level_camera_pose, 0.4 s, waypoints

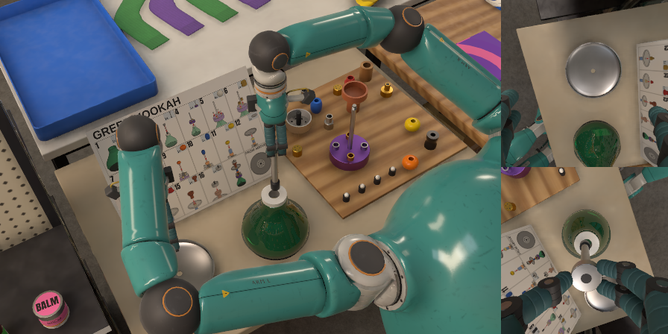R -2 902 827, 0 100 0, 15 0 -99, 22, tips 0 -20 145, 12 20 146, -12 19 146. L -228 958 690, -1 100 0, -31 0 95, 126, tips 0 75 145, 12 -74 147, -12 -74 147. Base. Camera 1231, -4 76 65, 100 5 0
R500725457500600500515500401022t500500500i500500500m500500500 L443739422499600500469500595126t500500500i500500500m500500500 B500500500

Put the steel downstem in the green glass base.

R499748456499600499515499401008t500513495i500490496m500490496 L443739423
